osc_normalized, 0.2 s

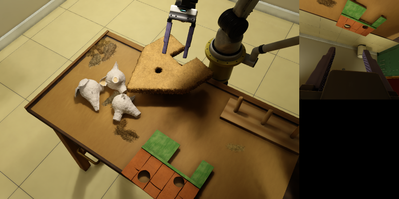R 332 -72 353, 66 18 -73, -29 96 -3, 56. Camera 872 216 983, -45 -33 -83, -56 83 -3

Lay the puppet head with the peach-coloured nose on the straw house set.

[-0.003, -0.169, -0.130, -0.166, 0.136, -0.056, -0.40]
